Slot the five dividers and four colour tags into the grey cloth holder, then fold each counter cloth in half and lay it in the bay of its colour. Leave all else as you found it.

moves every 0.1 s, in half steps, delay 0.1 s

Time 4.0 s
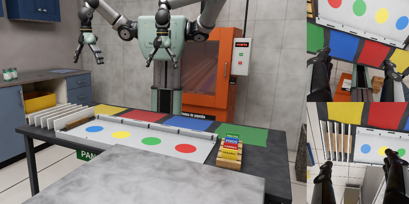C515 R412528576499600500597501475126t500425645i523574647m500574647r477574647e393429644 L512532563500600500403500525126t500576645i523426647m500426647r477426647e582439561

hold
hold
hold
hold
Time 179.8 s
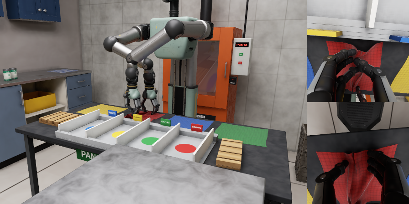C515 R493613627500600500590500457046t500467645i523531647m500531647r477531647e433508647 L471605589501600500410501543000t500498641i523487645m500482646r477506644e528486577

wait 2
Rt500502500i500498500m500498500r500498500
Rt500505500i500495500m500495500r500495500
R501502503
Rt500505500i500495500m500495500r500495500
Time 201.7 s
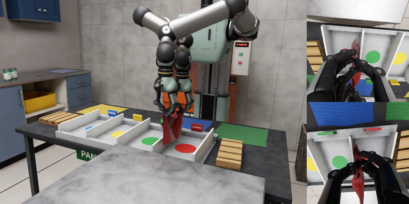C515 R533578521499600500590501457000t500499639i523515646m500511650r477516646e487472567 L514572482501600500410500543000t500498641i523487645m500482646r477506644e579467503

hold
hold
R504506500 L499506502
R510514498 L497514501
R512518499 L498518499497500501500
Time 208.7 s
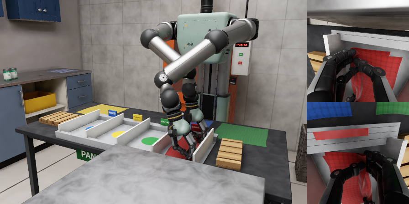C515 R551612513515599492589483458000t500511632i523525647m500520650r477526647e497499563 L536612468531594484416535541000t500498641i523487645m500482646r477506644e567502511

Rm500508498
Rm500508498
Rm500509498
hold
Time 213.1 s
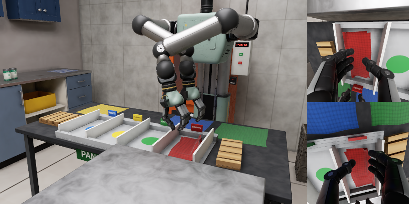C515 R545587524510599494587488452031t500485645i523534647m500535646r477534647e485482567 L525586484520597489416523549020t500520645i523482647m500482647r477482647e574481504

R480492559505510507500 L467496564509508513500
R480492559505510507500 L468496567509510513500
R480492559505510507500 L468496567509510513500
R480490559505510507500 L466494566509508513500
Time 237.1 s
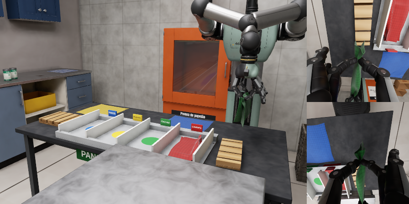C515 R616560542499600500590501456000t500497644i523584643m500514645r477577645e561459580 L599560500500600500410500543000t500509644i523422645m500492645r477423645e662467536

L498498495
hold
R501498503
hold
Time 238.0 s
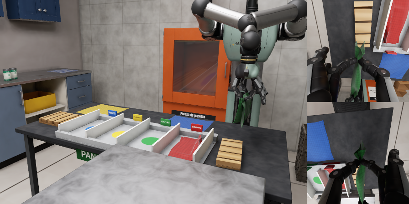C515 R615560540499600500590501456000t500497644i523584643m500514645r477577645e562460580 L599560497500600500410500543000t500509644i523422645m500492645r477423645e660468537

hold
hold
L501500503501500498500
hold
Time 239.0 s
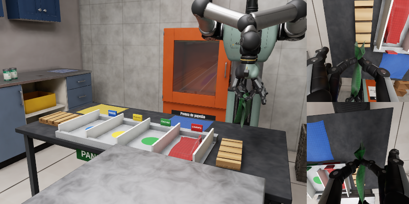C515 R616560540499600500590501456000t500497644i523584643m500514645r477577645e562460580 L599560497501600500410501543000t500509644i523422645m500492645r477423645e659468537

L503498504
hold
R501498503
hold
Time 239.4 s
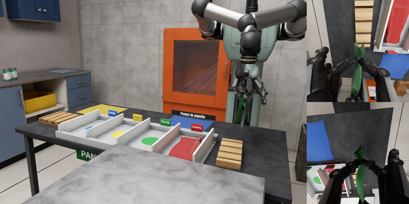C515 R615560540499600500590501456000t500497644i523584643m500514645r477577645e562460580 L599560498501600500410501543000t500509644i523422645m500492645r477423645e659468537

hold
hold
hold
hold
hold
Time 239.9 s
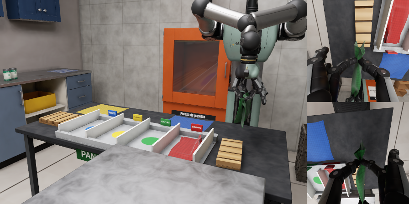C515 R615560540499600500590501456000t500497644i523584643m500514645r477577645e562460580 L599560498501600500410501543000t500509644i523422645m500492645r477423645e659468537

hold
hold
hold
hold
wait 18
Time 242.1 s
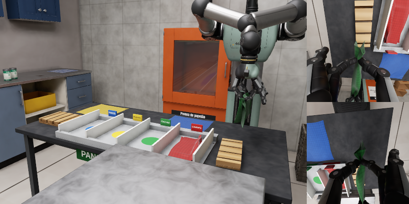C515 R615560540499600500590501456000t500497644i523584643m500514645r477577645e562460580 L599560498501600500410501543000t500509644i523422645m500492645r477423645e659468537

hold
hold
hold
hold
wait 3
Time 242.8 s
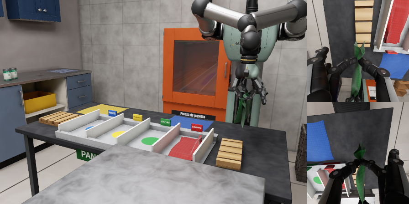C515 R615560540499600500590501456000t500497644i523584643m500514645r477577645e562460580 L599560498501600500410501543000t500509644i523422645m500492645r477423645e659468537

hold
hold
hold
hold
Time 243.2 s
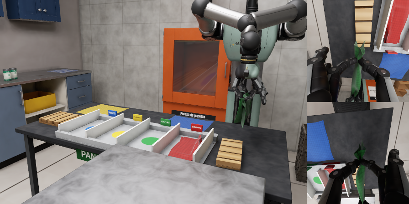C515 R615560540499600500590501456000t500497644i523584643m500514645r477577645e562460580 L599560498501600500410501543000t500509644i523422645m500492645r477423645e659468537

hold
hold
hold
hold
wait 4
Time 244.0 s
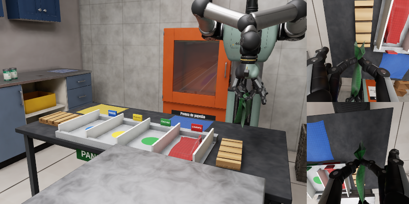C515 R615560540499600500590501456000t500497644i523584643m500514645r477577645e562460580 L599560498501600500410501543000t500509644i523422645m500492645r477423645e659468537

hold
hold
hold
hold
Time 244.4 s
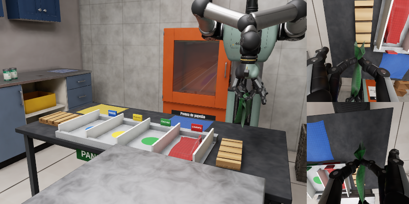C515 R615560540499600500590501456000t500497644i523584643m500514645r477577645e562460580 L599560498501600500410501543000t500509644i523422645m500492645r477423645e659468537

hold
hold
hold
hold
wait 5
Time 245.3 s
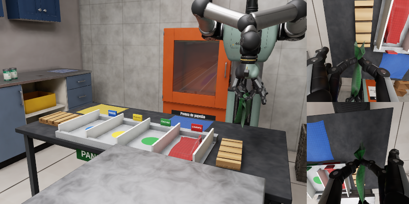C515 R615560540499600500590501456000t500497644i523584643m500514645r477577645e562460580 L599560498501600500410501543000t500509644i523422645m500492645r477423645e659468537

hold
hold
hold
hold
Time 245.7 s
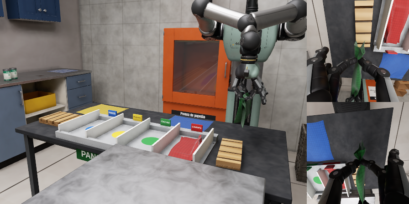C515 R615560540499600500590501456000t500497644i523584643m500514645r477577645e562460580 L599560498501600500410501543000t500509644i523422645m500492645r477423645e659468537

hold
hold
hold
hold
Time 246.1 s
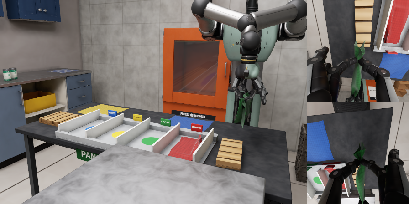C515 R615560540499600500590501456000t500497644i523584643m500514645r477577645e562460580 L599560498501600500410501543000t500509644i523422645m500492645r477423645e659468537

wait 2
Lr500501500
Li500505502r500507503
Li500510504r500510504
Li500510504r500510504
Li500510503r500510503
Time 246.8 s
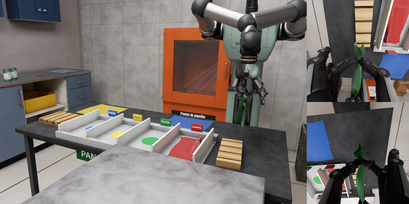C515 R615560540499600500590501456000t500497644i523584643m500514645r477577645e562460580 L599560498501600500410501543000t500509644i523428648m500492645r477430648e659468537

Li500510503r500510503
Li500510503r500510502
Li500510502r500510502
Li500510502r500510502
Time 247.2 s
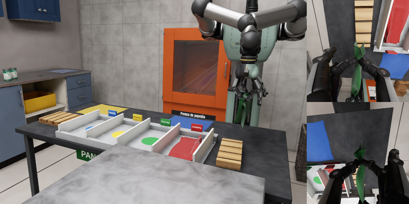C515 R615560540499600500590501456000t500497644i523584643m500514645r477577645e562460580 L599560498501600500410501543000t500509644i523440651m500492645r477442651e659468537

Li500510502r500510501
Li500510501r500510501
Li500508501r500509501
Li500506500r500507500
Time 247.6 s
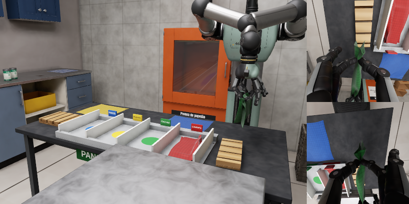C515 R615560540499600500590501456000t500497644i523584643m500514645r477577645e562460580 L599560498501600500410501543000t500509644i523452653m500492645r477454653e659468537

Li500505500r500505500
Lr500503499
Li500503499r500503499
Ri500504498r500499500 Li500503499r500503499
Rr500490504 Li500503499r500504499
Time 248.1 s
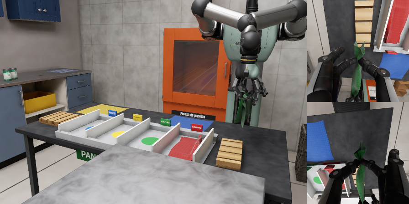C515 R615560540499600500590501456000t500497644i523584643m500514645r477577645e562460580 L599560498501600500410501543000t500509644i523459653m500492645r477461652e659468537

Ri500496502 Li500504499r500504499
Ri500490505r500490503 Li500504499r500504499
Rr500490503 Li500504499r500504499
Ri500490505r500490503 Li500504499r500504499
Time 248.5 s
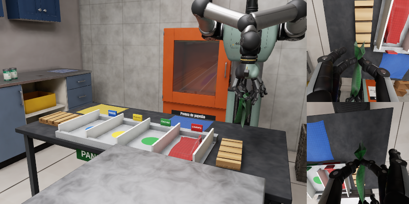C515 R615560540499600500590501456000t500497644i523580645m500514645r477567649e562460580 L599560498501600500410501543000t500509644i523464652m500492645r477466651e659468537

Ri500490504r500490502
Ri500490504r500490502 Li500503499r500503499
Ri500490504r500490502 Li500503499r500503499
Ri500490503r500490501 Li500503499
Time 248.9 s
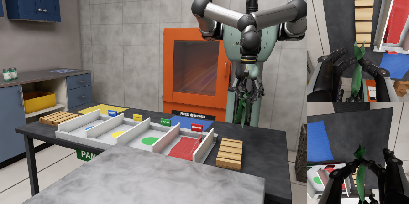C515 R615560540499600500590501456000t500497644i523568650m500514645r477555652e562460580 L599560498501600500410501543000t500509644i523468650m500492645r477470650e659468537

Ri500490503r500490501 Li500503499r500502499
Rr500491500 Li500503499r500502499
Ri500495501r500493500 Li500503499r500502499
Rr500495500 Li500503499r500502499
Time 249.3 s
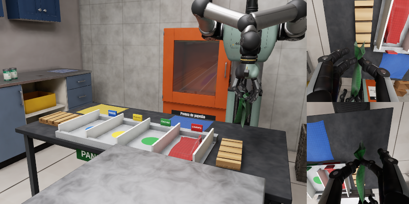C515 R615560540499600500590501456000t500497644i523558653m500514645r477542653e562460580 L599560498501600500410501543000t500509644i523471649m500492645r477473648e659468537

Ri500497500r500495499 Li500502499r500502498
Ri500497500 Li500502499r500502498
Ri500497500r500497499e507494499 Li500502498
Ri500496500r500497499e517476502
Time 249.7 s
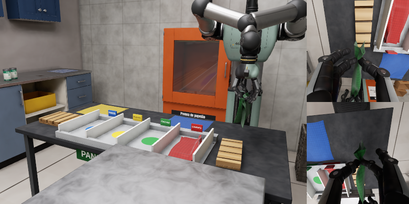C515 R615560540499600500590501456000t500497644i523554654m500514645r477537652e562460580 L599560498501600500410501543000t500509644i523474648m500492645r477475647e659468537

R504498502500498500500i500496500r500497499e524462505 Li500501499
Ri500496500r500497499e528458507
Ri500496500r500497499e530458508
Ri500496500r500497499
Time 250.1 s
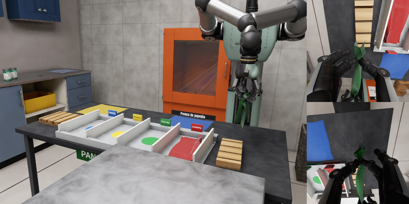C515 R616560540499600500590501457000t500497644i523548654m500514645r477533650e568450582 L599560498501600500410501543000t500509644i523475647m500492645r477475646e659468537

Ri500496500r500497499
Rr500497499
Ri500497500r500497499
Rr500497499
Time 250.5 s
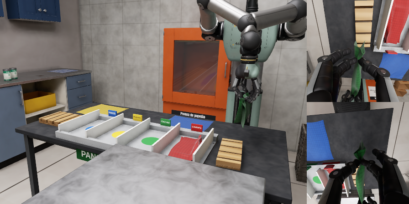C515 R615560540499600500590501457000t500497644i523545654m500514645r477530649e568449582 L599560497501600500410501543000t500509644i523475647m500492645r477475646e659468537

Ri500498499r500497499
Ri500498499r500497499 B501497500
Ri500498499r500498498 B504490500
Ri500496499r500498498 B508481500
Ri500496499 B511474500
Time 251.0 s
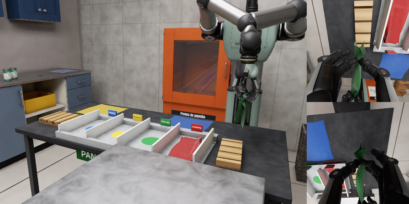C515 R615560540499600500590501457000t500497644i523541653m500514645r477526648e566449582 L598560498500600500410500543000t500509644i523475647m500492645r477475646e657468537

Ri500496499 B514467500
Ri500496499 B517460500
Ri500496499 B520454500
Ri500496499 B522449500
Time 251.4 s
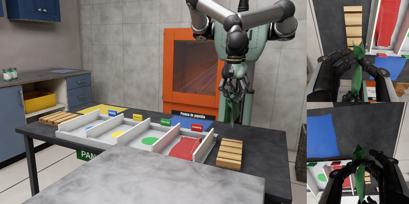C515 R598560540499600500590501457000t500497644i523536651m500514645r477525646e551449582 L582560498501600500410501543000t500509644i523475647m500492645r477475646e642468537

Ri500496499 B524445500
B525441500
Ri500497499 B526439500
Ri500497499 B527437499
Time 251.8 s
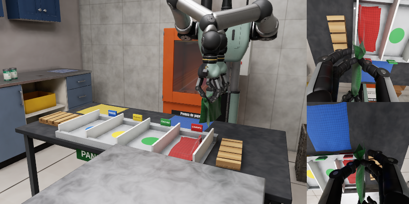C515 R573560540499600500590501457000t500497644i523532650m500514645r477525646e525449582 L556560497501600500410500543000t500509644i523475647m500492645r477475646e616468537

Ri500497499 B527436499
Ri500497499 B527435500
Ri500497499 B527437500
Ri500498499 B526440500
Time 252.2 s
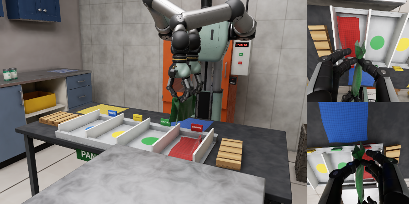C515 R542560540499600500590501457000t500496644i523529649m500514645r477525646e495449582 L525560498501600500410501544000t500509644i523475647m500492645r477475646e586468537

Ri500498499 B524444500
Ri500498498 B522447500
B520452500
Ri500499499 B518457500
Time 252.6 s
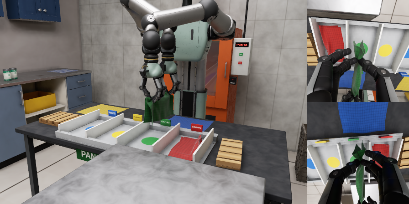C515 R514560540499600500590501457000t500496644i523526648m500514645r477525646e467449582 L497560498501600500410501544000t500509644i523475647m500492645r477475646e558468537

B515465500
B512472500
B509479500
B506486500
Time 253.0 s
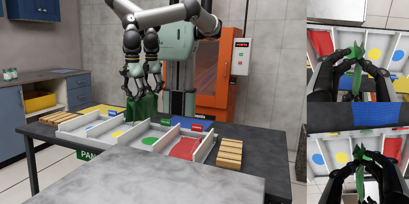C515 R496560540499600500590501457000t500496644i523525647m500514645r477525646e450449582 L479560498501600500410501544000t500509644i523475647m500492645r477475646e541468537

hold
hold
hold
hold
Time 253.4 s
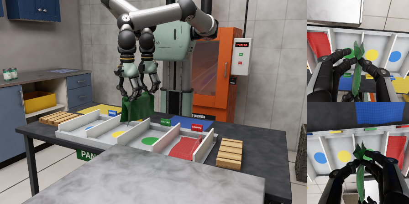C515 R493560540499600500590501457000t500496644i523525647m500514645r477525646e446449582 L476560498501600500410501544000t500509644i523475647m500492645r477475646e537468537

hold
hold
hold
hold
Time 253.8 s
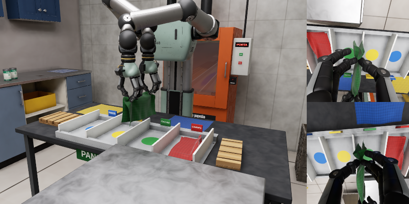C515 R493560540499600500590501457000t500496644i523525647m500514645r477525646e446449582 L476560498501600500410501544000t500509644i523475647m500492645r477475646e537468537

hold
hold
hold
hold
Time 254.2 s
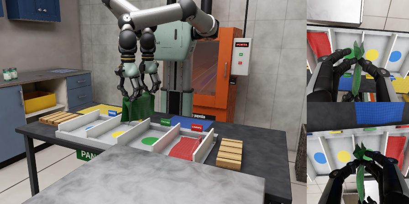C515 R493560540499600500590501457000t500496644i523525647m500514645r477525646e446449582 L477560498501600500410501544000t500509644i523475647m500492645r477475646e537468537

hold
hold
hold
hold
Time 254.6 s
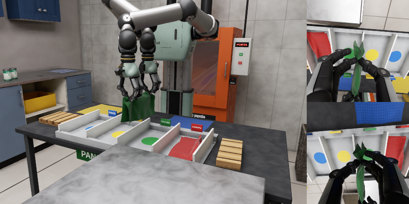C515 R493560540499600500590501457000t500496644i523525647m500514645r477525646e446449582 L476560498501600500410501544000t500509644i523475647m500492645r477475646e537468537

hold
hold
hold
hold
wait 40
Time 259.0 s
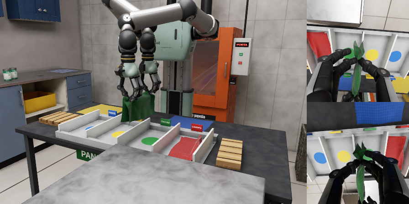C515 R493560540499600500590501457000t500496644i523525647m500514645r477525646e446449582 L476560498501600500410501544000t500509644i523475647m500492645r477475646e537468537

hold
hold
hold
hold
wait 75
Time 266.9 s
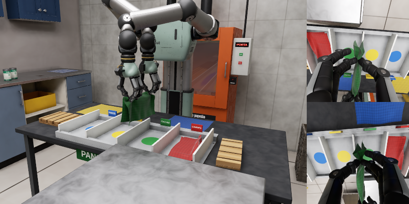C515 R493560540499600500590501457000t500496644i523525647m500514645r477525646e446449582 L476560498501600500410501544000t500509644i523475647m500492645r477475646e537468537

hold
hold
hold
hold
hold
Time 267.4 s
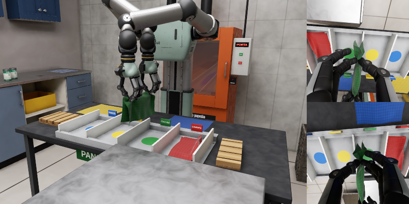C515 R493560540499600500590501457000t500496644i523525647m500514645r477525646e446449582 L476560498501600500410501544000t500509644i523475647m500492645r477475646e537468537

hold
hold
hold
hold
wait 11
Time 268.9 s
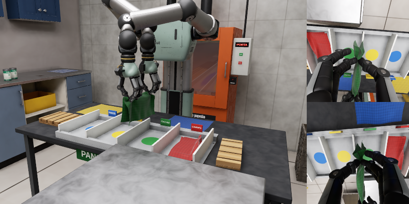C515 R493560540499600500590501457000t500496644i523525647m500514645r477525646e446449582 L476560498501600500410501544000t500509644i523475647m500492645r477475646e537468537

hold
hold
hold
R501504503 L503504504
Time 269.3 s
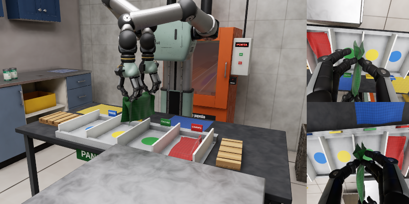C515 R493560540499600500590501457000t500496644i523525647m500514645r477525646e446449582 L476560498501600500410501544000t500509644i523475647m500492645r477475646e537468537

R501512503 L504512502
R502520501 L504520500
R503524499 L507526499
R504526502 L506530501
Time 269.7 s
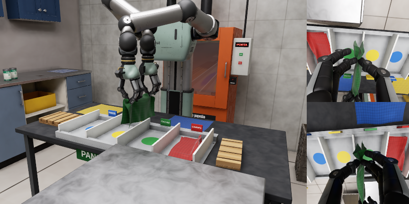C515 R493563540499600500590501457000t500496644i523525647m500514645r477525646e446451581 L477563497501600500410501543000t500509644i523475647m500492645r477475646e537469537

R504528502 L506528501
R501528503 L506526501
R498528504 L506528501499500502500
R498528504 L504530502
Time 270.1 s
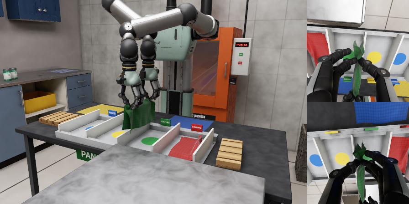C515 R494569540499600500590501457000t500496644i523525647m500514645r477525646e447455579 L478570497501600500410501544000t500509644i523475647m500492645r477475646e537473536

R496526505 L503528504
R493526505 L500528504
R490526506e500514496 L496528505
R489524508 L493526505
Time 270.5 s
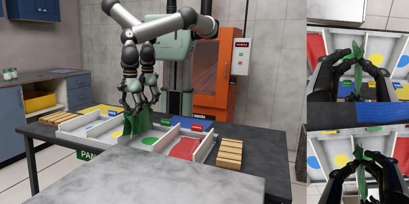C515 R493575540499600500590501457000t500496644i523525647m500514645r477525646e446459578 L478576497500600500410500544000t500509644i523475647m500492645r477475646e537477535

R489522510 L492526507
R486522511 L491526509
R487522509 L489524510
R492524507 L486522511
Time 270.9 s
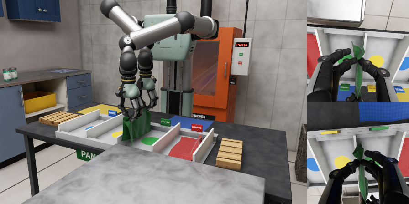C515 R490581542499600500590501457000t500496644i523525647m500514645r477525646e445462578 L476583498500600500410500544000t500509644i523475647m500492645r477475646e534482537

R498526504 L486522511
R504520502 L489518510
R504512500 L495510506
R504506500 L499504506
